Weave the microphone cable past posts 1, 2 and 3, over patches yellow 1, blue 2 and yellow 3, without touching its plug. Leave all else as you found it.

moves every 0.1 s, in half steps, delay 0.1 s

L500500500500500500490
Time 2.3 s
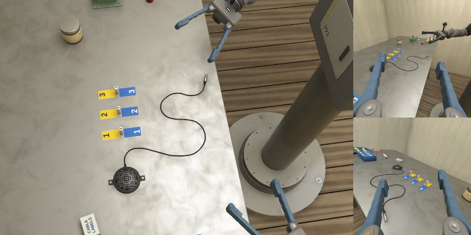C567 R526777426436507424427463558124e609774549 L561768314449507586586515549124e658799299

L490504512497496495500
L472508533492492490472
L450516560487486481500
L432524581482482474460e471516515
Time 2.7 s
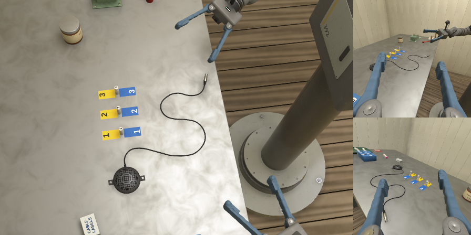C567 R526777426436507424427463558124e609774549 L558769317447511584585514551120e657799299

L424530596479478470468e461516513
L420534603477476467476e452512508
L424536606477474467500e445508502
L430538607475474467480e436502496
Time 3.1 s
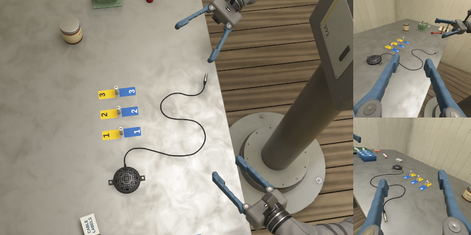C567 R526777426435507424427463558124e609774549 L545775333442531575580506560060e651802301

L438542609475474469500e426498493
L445546610475474467485e414492493
L455552612477474467500e404486491
L464558611475474467500e394468477
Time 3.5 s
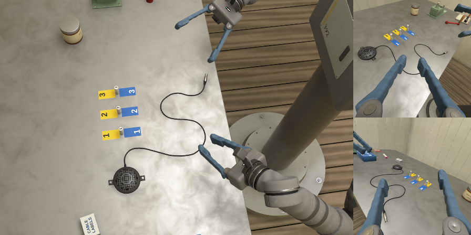C567 R526777426435507424428463558124e609774549 L534782353440553560571500571030e638802300

L474560599477476471500e396456469
L485558583480480476500e404450468
L491554570484482479500e408432459
L495556560486484479500e401400441
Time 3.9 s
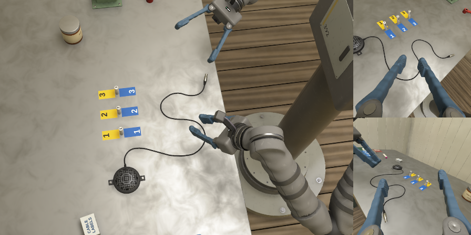C567 R526777426435507424428463558124e609774549 L530792370443569544560499580030e620796296

L501562551486486479500e394372434
L505570541487486479500e390360445
L510572532487486479500e396368469
L513570521489486480500e410392490
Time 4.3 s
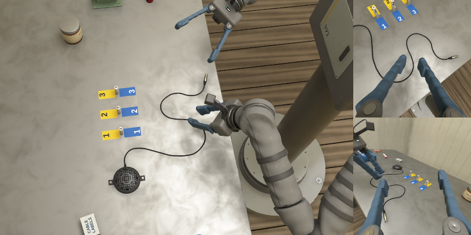C567 R526777426435507424428463558124e609774549 L530803379448579533553500585030e602777287

L512560510491488482500e433424502
L509538504494494489500e462458505
L504518501e483480503
L502504498498500498500
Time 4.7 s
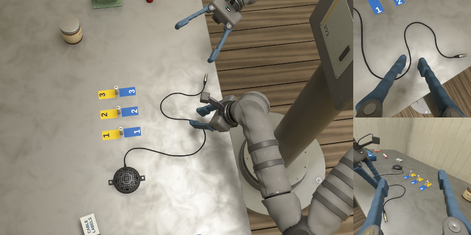C567 R526777426436507424427463558124e609774549 L532812382453585525547500588030e589762286

hold
hold
L500502500500500500490
L498506500
L496510499
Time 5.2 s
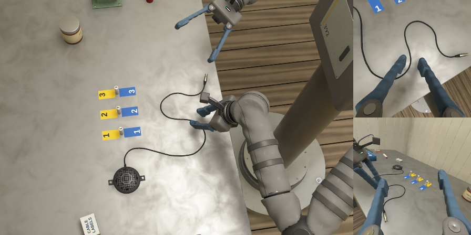C567 R526777426436507424427463558124e609774549 L532812381454585525547500588030e589761286

L496512497
L496514497e500498498
L496514497e498494498
L498514500e496492497
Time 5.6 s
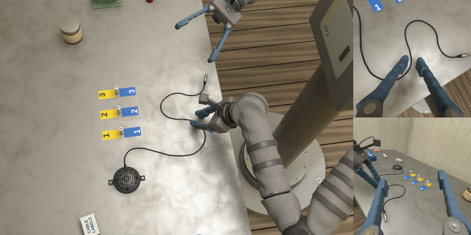C567 R526777426436507424427463558124e609774549 L531814381454585525547500588020e589762286

L500514500e496492499
L500514500e496492499
L500514500e496492499
L500500500e502504502
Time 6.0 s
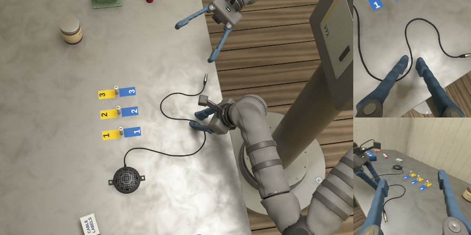C567 R526777426436507424427463558124e609774549 L531816381453585525547500588019e589760286

hold
hold
hold
hold
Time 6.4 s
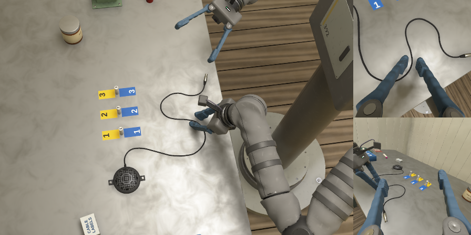C567 R526777426436507424427463558124e609774549 L531816381454585525547500588020e589761286

hold
L500502500
L500506500500500500480
hold
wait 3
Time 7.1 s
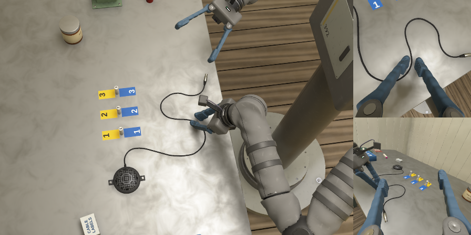C567 R526777426436507424427463558124e609774549 L531816381454585525547500588002e589761286

hold
L500500500
L500488500
L500472500
L500452500
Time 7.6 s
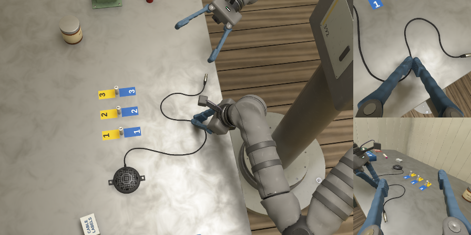C567 R526777426436507424427463558124e609774549 L531816381454585525547500588000e589761286

L500442500
L498456500
L500476500
hold
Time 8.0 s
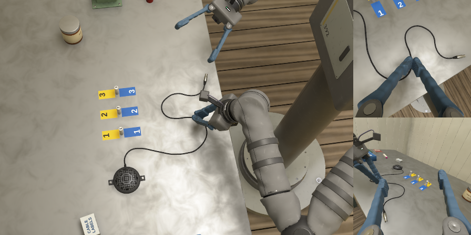C567 R526777426436507424427463558124e609774549 L531807381453585525547500588000e587757285

hold
hold
L488488522e477492516
L476474544502500502500e453488536
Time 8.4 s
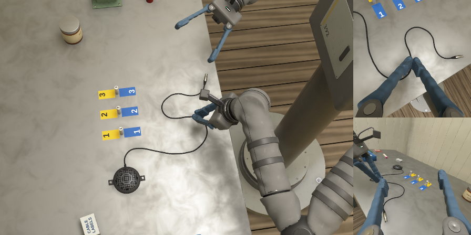C567 R526777426436507424427463558124e609774549 L531807381454585525547500588000e587756285

L457458571
L447450582501502504500
L432444585503502505500
L422440581503502507500
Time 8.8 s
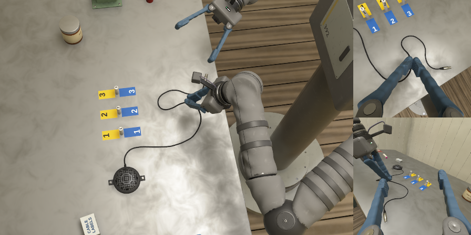C567 R526777426435507424427463558124e609774549 L524800393452584526548500588000e577754294

L413438574505500507500
L409438567505500507500
L404438558505502507500
L400438549505502507500
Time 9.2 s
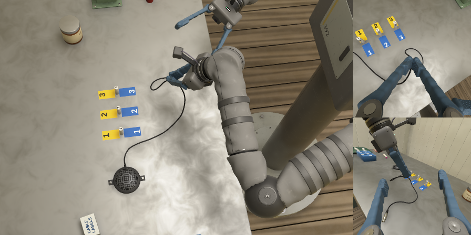C567 R526777426435507424427463558124e609774549 L509789405450582528548500588000e566749307

L396434538504502509500
L393434527
L391432517504502509500
L389432508
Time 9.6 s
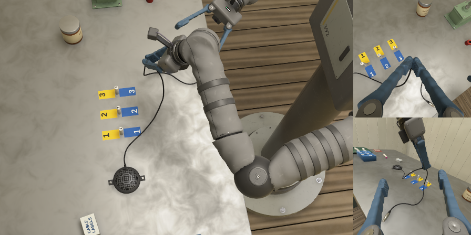C567 R526777426435507424427463558124e609774549 L491778412447580530549500587000e559744317

L391430496505500507500
L393428487505500507500
L399424474504500509500
L403424464
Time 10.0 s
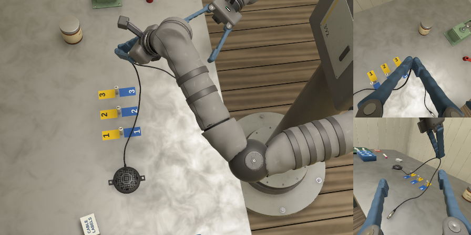C567 R526777426435507424427463558124e609774549 L472766412445577532550499587000e555737324

L399434461503502509500
L393456462504502509500
L386486469509502516500
L383514473514500525500
